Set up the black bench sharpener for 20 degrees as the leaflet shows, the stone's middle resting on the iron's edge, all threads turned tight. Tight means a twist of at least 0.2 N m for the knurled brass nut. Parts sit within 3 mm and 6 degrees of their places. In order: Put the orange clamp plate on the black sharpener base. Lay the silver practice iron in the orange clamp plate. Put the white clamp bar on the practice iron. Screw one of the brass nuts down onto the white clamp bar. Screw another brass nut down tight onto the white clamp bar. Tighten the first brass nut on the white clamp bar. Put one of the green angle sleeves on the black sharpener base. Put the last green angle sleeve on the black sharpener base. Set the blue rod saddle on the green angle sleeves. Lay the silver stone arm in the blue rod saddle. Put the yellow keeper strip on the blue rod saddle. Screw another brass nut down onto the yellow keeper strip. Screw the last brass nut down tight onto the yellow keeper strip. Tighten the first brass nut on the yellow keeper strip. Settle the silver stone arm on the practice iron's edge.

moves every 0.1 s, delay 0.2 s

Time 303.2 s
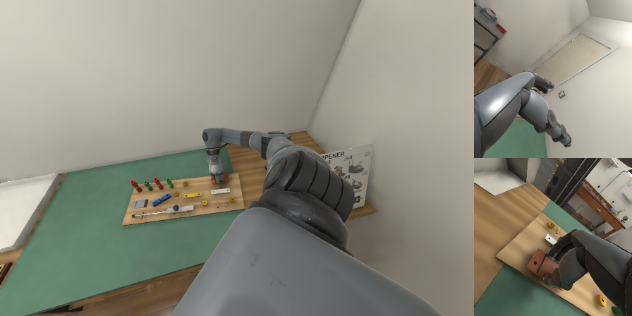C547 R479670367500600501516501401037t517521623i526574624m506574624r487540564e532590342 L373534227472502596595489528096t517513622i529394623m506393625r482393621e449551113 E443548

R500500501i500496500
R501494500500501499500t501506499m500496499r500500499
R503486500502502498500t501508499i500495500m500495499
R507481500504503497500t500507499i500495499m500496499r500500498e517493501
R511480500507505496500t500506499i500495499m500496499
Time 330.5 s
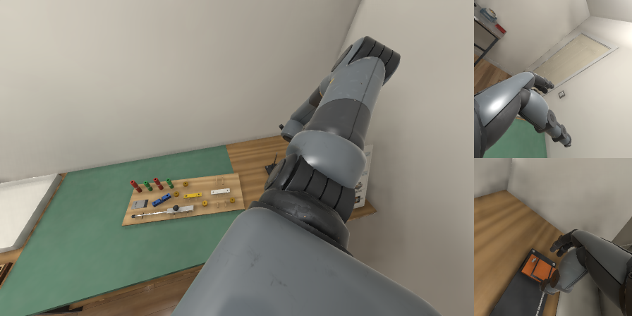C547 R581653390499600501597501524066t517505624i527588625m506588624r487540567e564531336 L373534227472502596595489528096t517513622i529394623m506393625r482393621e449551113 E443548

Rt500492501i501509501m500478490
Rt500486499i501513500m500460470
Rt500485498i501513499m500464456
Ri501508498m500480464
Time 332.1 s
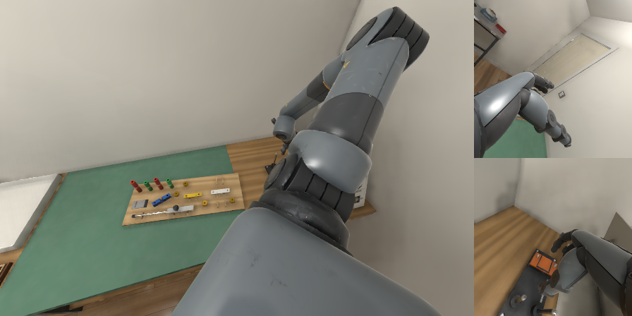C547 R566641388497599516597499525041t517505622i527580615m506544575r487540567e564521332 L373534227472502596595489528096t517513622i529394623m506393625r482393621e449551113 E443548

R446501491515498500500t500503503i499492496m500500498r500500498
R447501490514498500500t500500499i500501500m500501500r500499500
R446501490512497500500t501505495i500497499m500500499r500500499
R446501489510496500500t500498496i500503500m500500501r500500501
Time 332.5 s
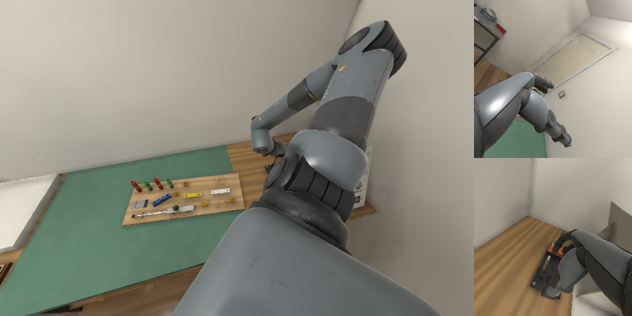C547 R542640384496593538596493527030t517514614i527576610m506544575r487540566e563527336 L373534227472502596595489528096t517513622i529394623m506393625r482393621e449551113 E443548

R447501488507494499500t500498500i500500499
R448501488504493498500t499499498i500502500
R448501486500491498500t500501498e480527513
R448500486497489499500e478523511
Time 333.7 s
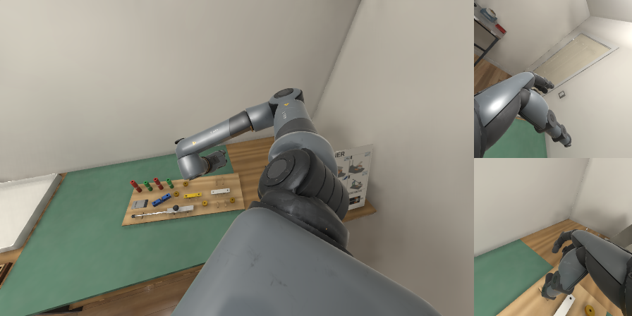C547 R472640365483590540578488561028t517516608i527577609m506544575r487540567e535562351 L373534227472502596595489528096t517513622i529394623m506393625r482393621e449551113 E443548

R448500485497487499500e461503499
R448499485497487499500e461498498
R449500484497487497500e459497495
R449499484496486495500
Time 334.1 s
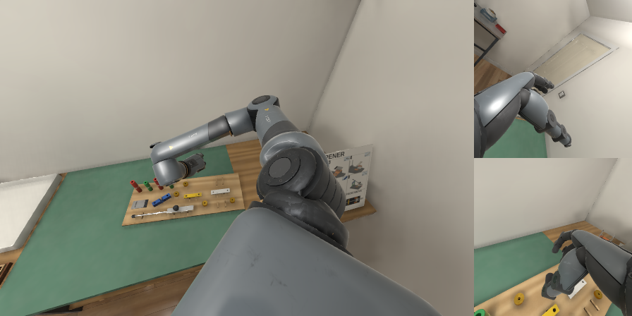C547 R449640358478592532565490575028t517516608i527577609m506544575r487540567e519566350 L373534227472502596595489528096t517513622i529394623m506393625r482393621e449551113 E443548

R449499483496486494500
R449499481496485492500
R449499481495485491500
R450499481495485491500
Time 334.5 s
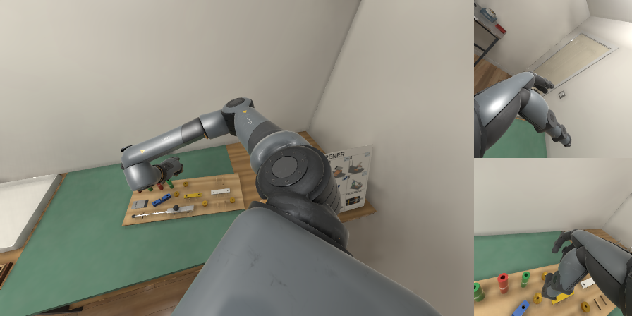C547 R426641350479595522547490587028t517516608i527577609m506544575r487540567e501566347 L373534227472502596595489528096t517513622i529394623m506393625r482393621e449551113 E443548

R451500481495484492500
R450500481494484492500
R451504482493485493500
R454510483494486494500
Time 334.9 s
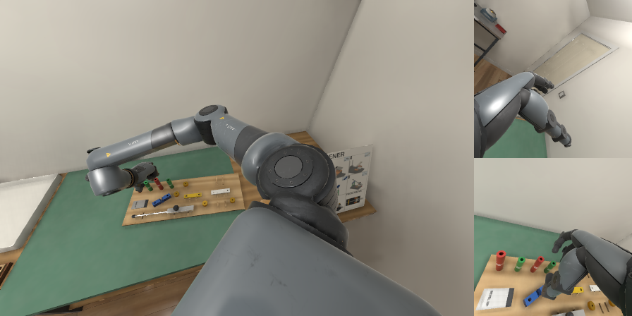C547 R404641341489599511524491597028t517516608i527577609m506544575r487540567e483567337 L373534227472502596595489528096t517513622i529394623m506393625r482393621e449551113 E443548

R465519487495489496500
R477524492497493498500
R490522497498496499500
R498516500
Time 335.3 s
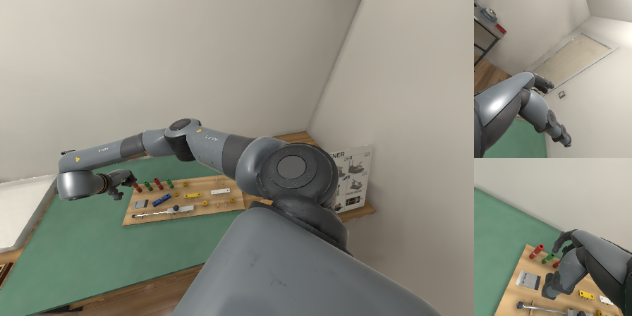C547 R385645333499600501503499600028t517516608i527577609m506544575r487540567e469569323 L373534227472502596595489528096t517513622i529394623m506393625r482393621e449551113 E443548

R501510501
R501505501
hold
R500501500
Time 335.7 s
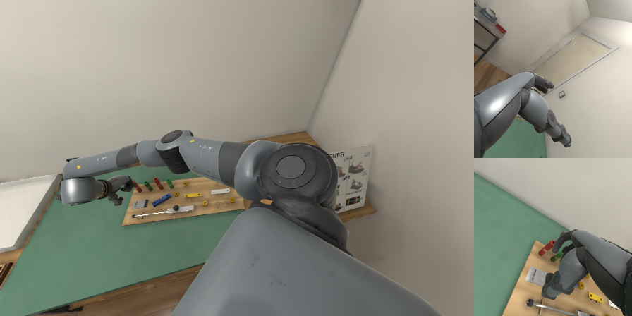C547 R382652332501600499500501600028t517516608i527577609m506544575r487540567e466572317 L373534227472502596595489528096t517513622i529394623m506393625r482393621e449551113 E443548

hold
hold
hold
R501499499
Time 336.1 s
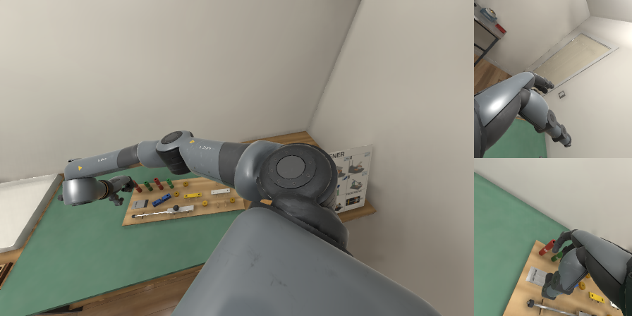C547 R382653332500600500500500600028t517516608i527577609m506544575r487540567e466573317 L373534227472502596595489528096t517513622i529394623m506393625r482393621e449551113 E443548

R501499498501500500500
hold
hold
hold
R500502500 L500502500
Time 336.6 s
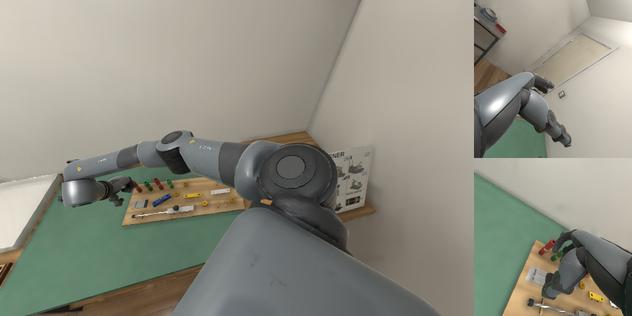C547 R383653331500600500500500600028t517516608i527577609m506544575r487540567e466573317 L373534227472502596595489528096t517513622i529394623m506393625r482393621e449551113 E443548

R500508500e501511500 L500508500e500509500
R500517500e501519501 L500516500e500517500
R500523499e500523500 L500522500e500522500
R499525500e500523498 L500526501e500523500
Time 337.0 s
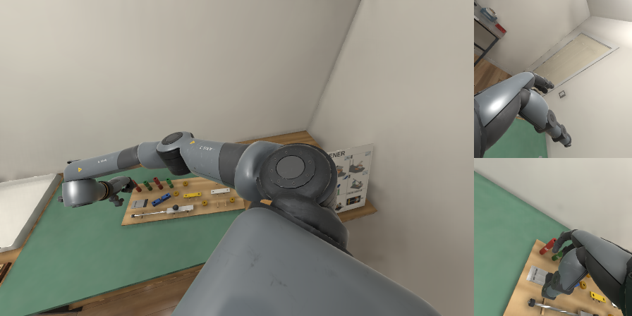C547 R383653331500600500500500600028t517516608i527577609m506544575r487540567e466572317 L373535227472502596595489528096t517513622i529394623m506393625r482393621e449550113 E443548

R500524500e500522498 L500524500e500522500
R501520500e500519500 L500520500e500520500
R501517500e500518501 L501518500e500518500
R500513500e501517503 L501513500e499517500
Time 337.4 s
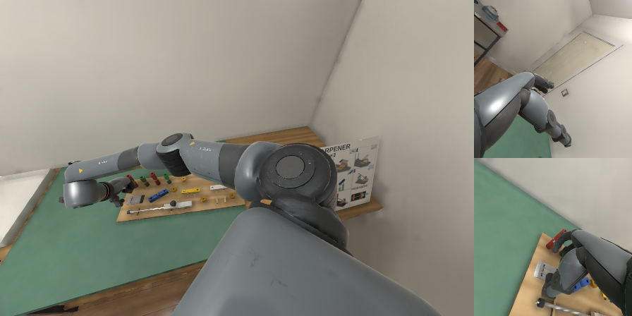C547 R383655331500600500500500600028t517516608i527577609m506544575r487540567e466573316 L373536227472502596595489528096t517513622i529394623m506393625r482393621e450551113 E443548

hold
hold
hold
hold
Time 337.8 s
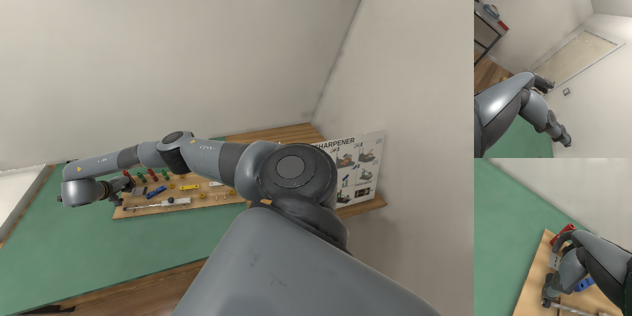C547 R383652331500600500500500600028t517516608i527577609m506544575r487540567e466573317 L373534227472502596595489528096t517513622i529394623m506393625r482393621e449551113 E443548

hold
R505501499
R509501498
R511500501
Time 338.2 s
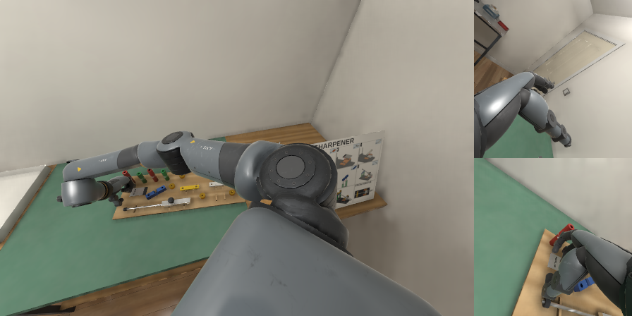C547 R383653331500600500500500600028t517516608i527577609m506544575r487540567e466573317 L373534227472502596595489528096t517513622i529394623m506393625r482393621e449551113 E443548

R512500503
R510501506
R507501508499501500500
R503500510
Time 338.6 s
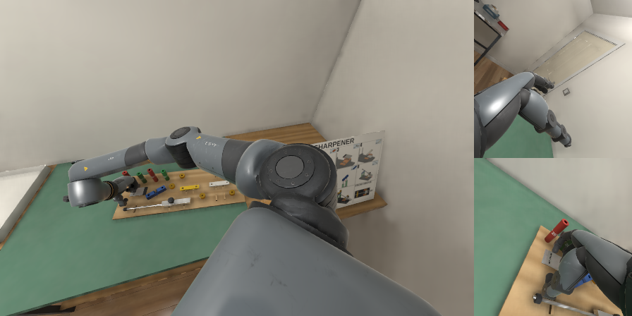C547 R387653332500600500500500600028t517516608i527577609m506544575r487540567e469573322 L373534227472502596595489528096t517513622i529394623m506393625r482393621e449551113 E443548

R501500512500500500500
R499500510
R499500508
R499499505
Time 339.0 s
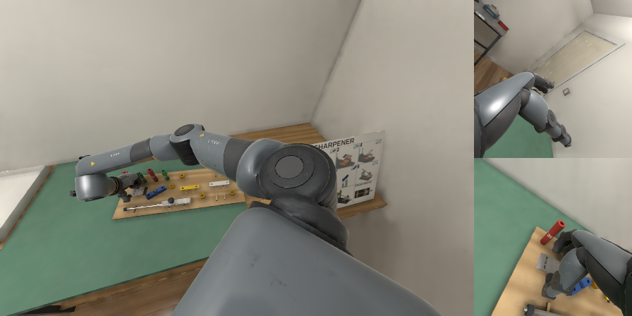C547 R389653336500600500501500600028t517516608i527577609m506544575r487540567e472573325 L373534227472502596595489528096t517513622i529394623m506393625r482393621e449551113 E443548

R500500503
R500500501
hold
hold
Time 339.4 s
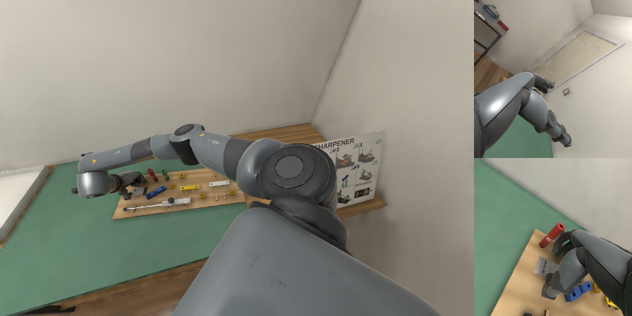C547 R388653338500600500500500600028t517516608i527577609m506544575r487540567e471573325 L373534227472502596595489528096t517513622i529394623m506393625r482393621e449551113 E443548

R500501500
R499503500
R500505500
R500505500
R500505500
R500505500
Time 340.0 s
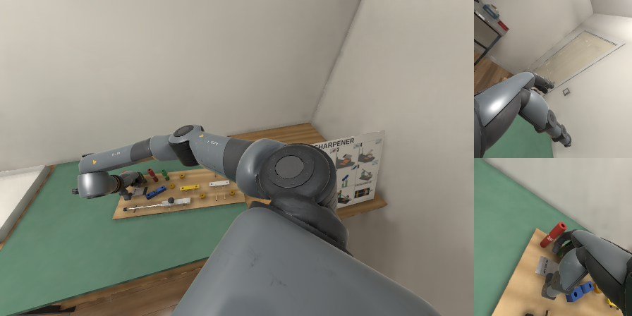C547 R388654338500600500500500600028t517516608i527577609m506544575r487540567e471573324 L373534227472502596595489528096t517513622i529394623m506393625r482393621e449551113 E443548

R500505500
R500505500
R500505500
R500505500
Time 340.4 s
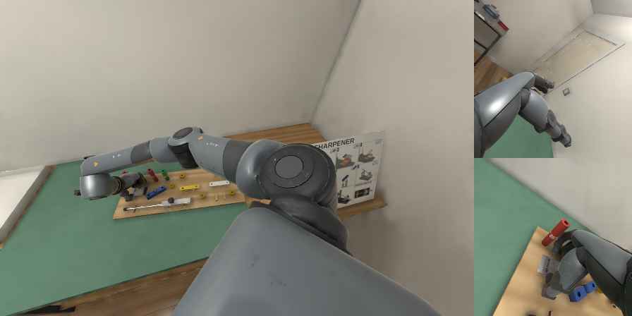C547 R388656338500600500501500600028t517516608i527577609m506544575r487540567e471574323 L373534227472502596595489528096t517513622i529394623m506393625r482393621e449551113 E443548

R500505500
R500504500
R500500500
hold
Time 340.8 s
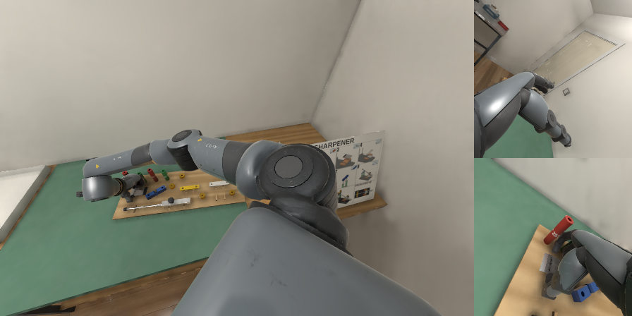C547 R388659338500600500500500600028t517516608i527577609m506544575r487540567e470575322 L373534227472502596595489528096t517513622i529394623m506393625r482393621e449551113 E443548

hold
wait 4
Rt500505500i500495500
hold
hold
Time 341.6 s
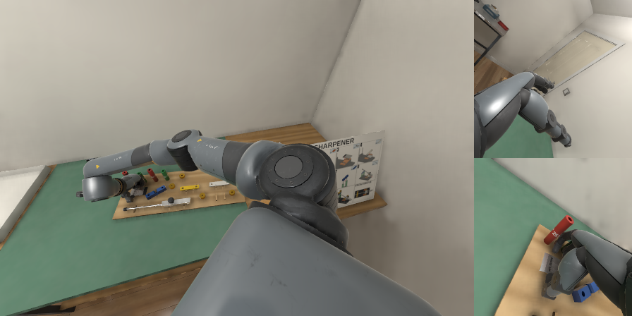C547 R388659338500600500500500600028t517516608i527577609m506544575r487540567e470575322 L373534227472502596595489528096t517513622i529394623m506393625r482393621e449551113 E443548

Rt500498500i500495500
Ri500495500
hold
Ri500495500
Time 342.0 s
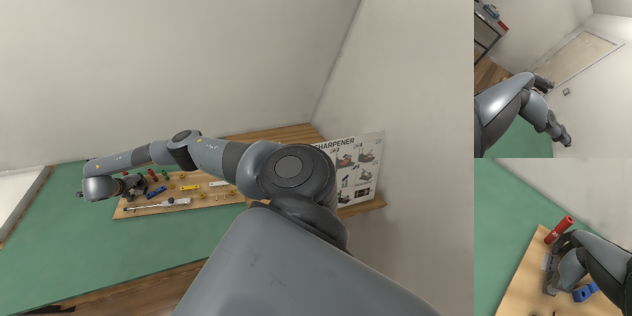C547 R388659338500600500500500600022t517520608i526571609m506544575r487540567e470575322 L373534227472502596595489528096t517513622i529394623m506393625r482393621e449551113 E443548

Rt500502500i500499500
R501501500t500505499i500498499m500500498r500500498
Rm500500497r500500497
Rt500505499i500496498
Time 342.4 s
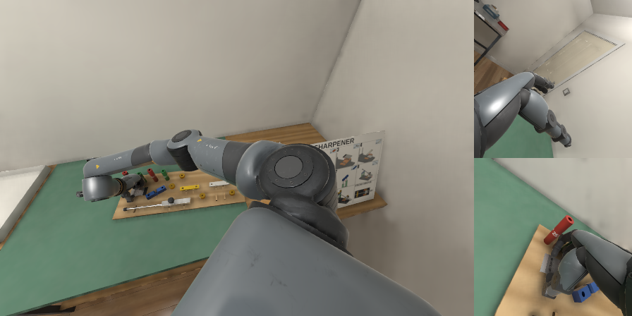C547 R388659338500600500500500600022t517517608i526567609m506544575r487540567e470575322 L373534227472502596595489528096t517513622i529394623m506393625r482393621e449551113 E443548

R500501501i499494498m500500497r500500497
Rm500500497
Ri499492498m500500497r500500497
Rt501505498m500500497r500501498
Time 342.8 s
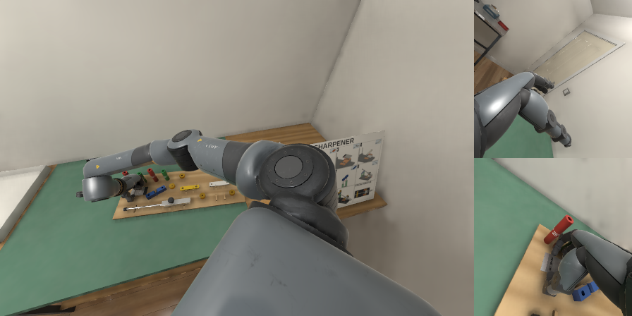C547 R388659338500600500500500600021t517520608i526569609m506544572r487540563e470575322 L373534227472502596595489528096t517513622i529394623m506393625r482393621e449551113 E443548

hold
Rt501506498i499491496m500500497r500501498
R500501501
R500499501t501507497m500500497r500501497
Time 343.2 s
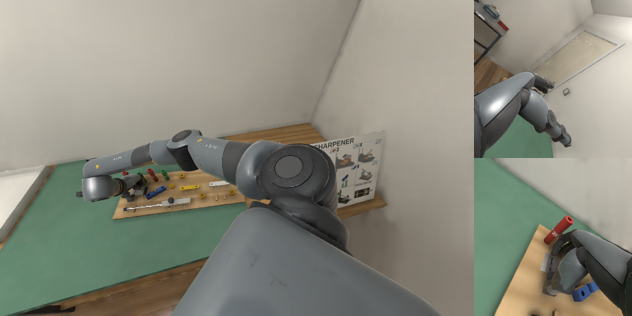C547 R388659338500600500500500600021t517520608i526569609m506544568r487541560e470575322 L373534227472502596595489528096t517513622i529394623m506393625r482393621e449551113 E443548

R501497501
R500494500
R500489500m500501499r500501499
R500482499
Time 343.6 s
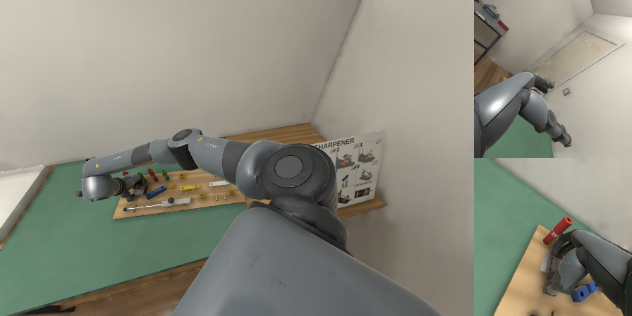C547 R388658338500600500500500600020t517520608i526569609m506544564r487542557e471575322 L373534227472502596595489528096t517513622i529394623m506393625r482393621e449551113 E443548

R503473500501501500500
R506465501501502501500
R513462503502505503500
R523462505504509505500
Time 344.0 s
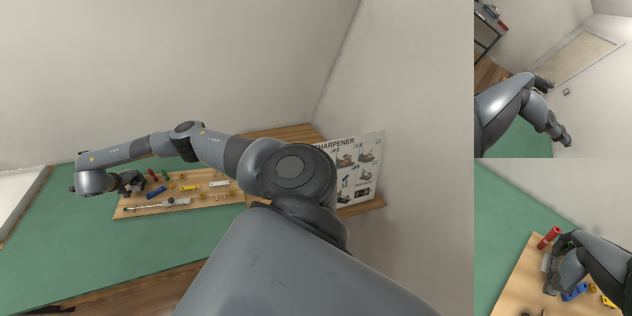C547 R389648338499600501502499600021t517520608i526569609m506545564r486543557e472571326 L373534227472502596595489528096t517513622i529394623m506393625r482393621e449551113 E443548

R530468506506512506500
R535479507506514507500
R536487507505515509500
R536489508505515509500e526499516
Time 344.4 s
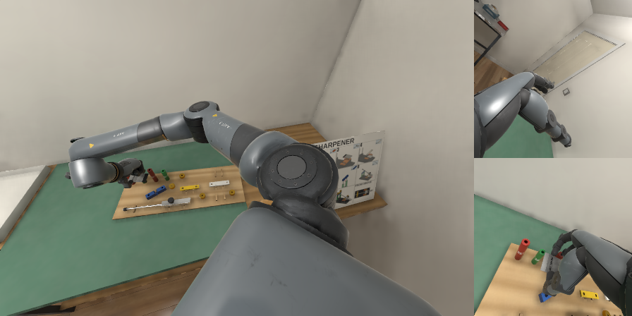C547 R399633341491599508516493598021t517520608i526569609m506545564r486543557e480563336 L373534227472502596595489528096t517513622i529394623m506393625r482393621e449551113 E443548

R536489508505515509500e525496514
R536490508505515510500e522489512
R536491507504515510500e522487511
R536490507503515510500e528496511
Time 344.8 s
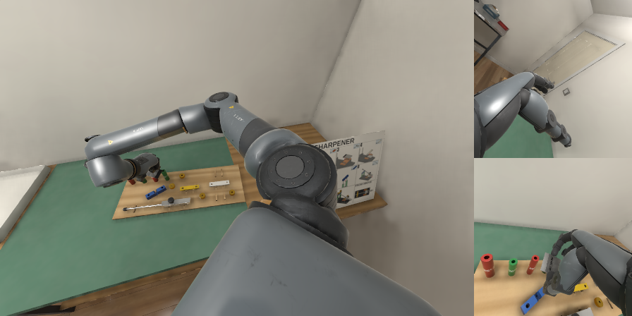C547 R414628345479596519539490592021t517520608i526569609m506545564r486543557e492561344 L373534227472502596595489528096t517513622i529394623m506393625r482393621e449551113 E443548

R536490508503514511500e530501509
R536490508503514512500
R536490508503514512500
R536490508502513511500
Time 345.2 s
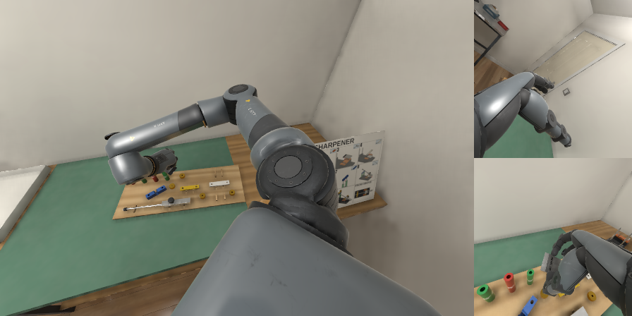C547 R430623349468590530559495581021t517520608i526569609m506545564r486543557e504558349 L373534227472502596595489528096t517513622i529394623m506393625r482393621e449551113 E443548

R537491508501514511500
R539492509500515510500
R541494510499516507500
R543496510497517505500
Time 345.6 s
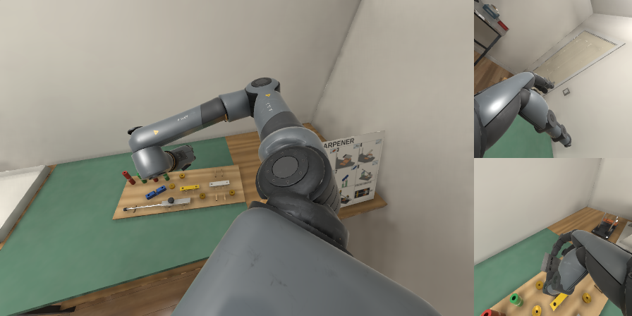C547 R446619353459583539575505566021t517520608i526569609m506545564r486543557e519554352 L373534227472502596595489528096t517513622i529394623m506393625r482393621e449551113 E443548

R543498510496518504500
R543499511496518502500
R542499511496518501500
R542499510496518502500
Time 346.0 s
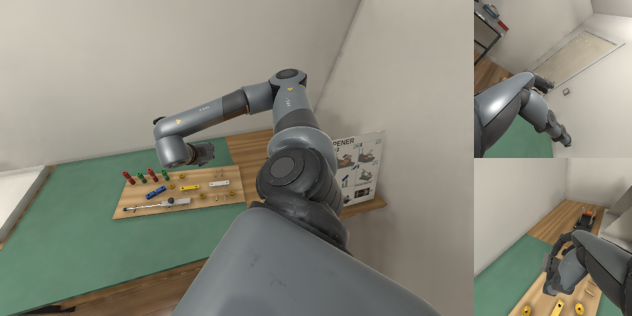C547 R464617358464581546589514544021t517520608i526569609m506545564r486543557e534549351 L373534227472502596595489528096t517513622i529394623m506393625r482393621e449551113 E443548

R542500510497518502500
R542500510498518502500
R542500510498518502500
R542500511498518502500
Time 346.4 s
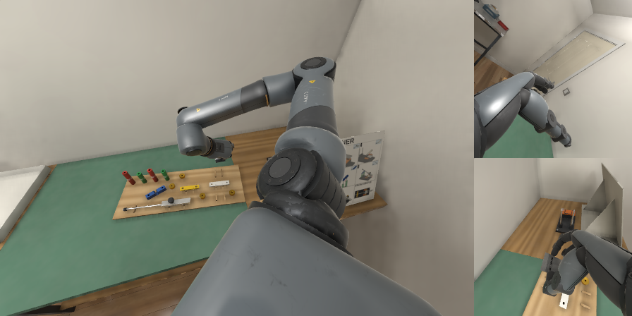C547 R484617363475583550597519518021t517520608i526569609m506545564r486543557e547542348 L373534227472502596595489528096t517513622i529394623m506393625r482393621e449551113 E443548

R542500511499518503500
R542499511500518503500
R542499510500518503500
R543500510501518504500
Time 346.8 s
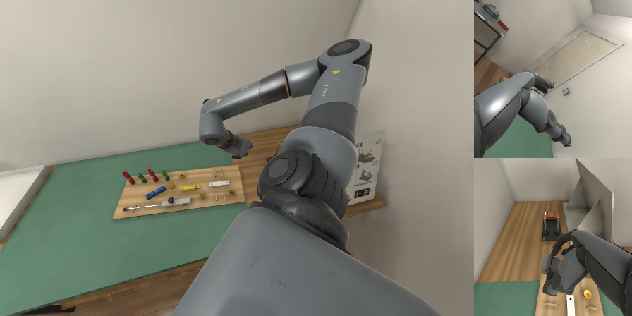C547 R503617369485583554597523490021t517520608i526569609m506545564r486543557e557532341 L373534227472502596595489528096t517513622i529394623m506393625r482393621e449551113 E443548

R542499510500517504500
R543498511498517505500
R541497512496517506500
R540497511494516506500e512487480
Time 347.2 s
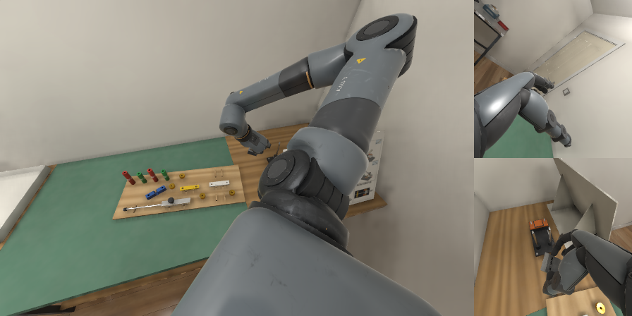C547 R522617374495582557589529465021t517520608i526569609m506545564r486543557e565523332 L373534227472502596595489528096t517513622i529394623m506393625r482393621e449551113 E443548

R538496511492514507500
R535495510491513507500
R534495510490513507500
R534495510490513507500
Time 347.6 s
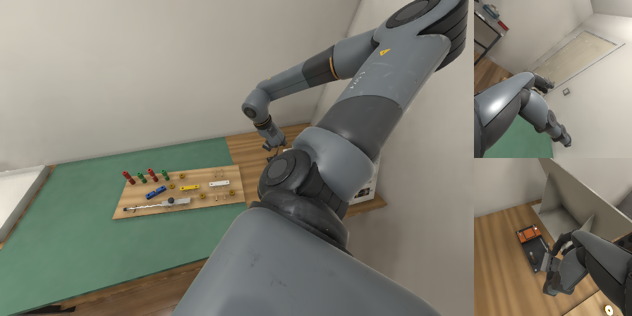C547 R540615379500587549575533442021t517520608i526569609m506545564r486543557e570516323 L373534227472502596595489528096t517513622i529394623m506393625r482393621e449551113 E443548

R534494510490514506500
R534495510490514505500
R534496511490514504500
R534495511490514504500
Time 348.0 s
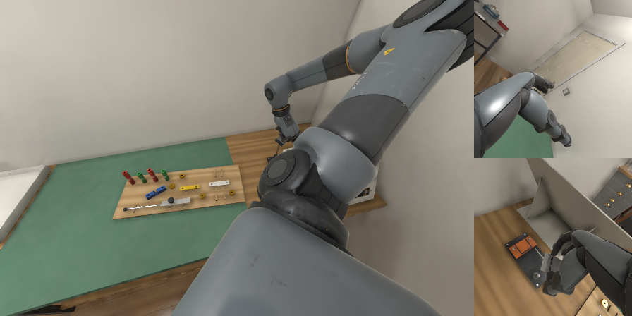C547 R555613383500594535557528423021t517520608i526569609m506545564r486543557e572515321 L373534227472502596595489528096t517513622i529394623m506393625r482393621e449551113 E443548

R535495511490514504500
R535495510490515503500
R534498510490515502500
R535502511490515501500
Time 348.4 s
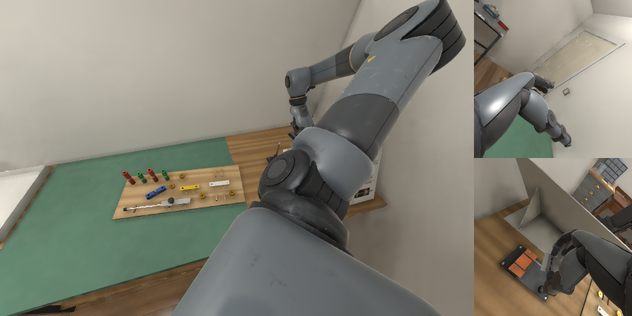C547 R570611387500598519537518409021t517520608i526569609m506545564r486543557e570518325 L373534227472502596595489528096t517513622i529394623m506393625r482393621e449551113 E443548

R531514510491513501500
R526531509493511500500
R518543506496507499500
R509548503499503499500
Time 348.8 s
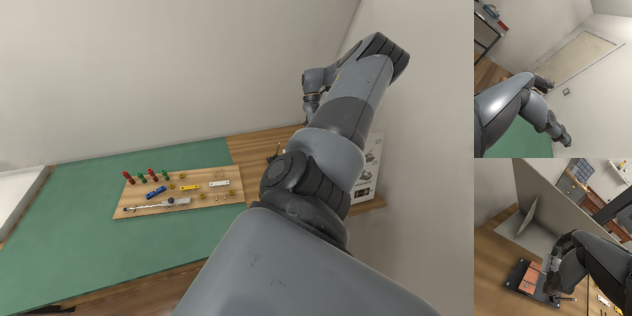C547 R584616391500600504516504401021t517520608i526569609m506545564r486543557e566529335 L373534227472502596595489528096t517513622i529394623m506393625r482393621e449551113 E443548

R503545501
R501539499
R500529500
R500519500
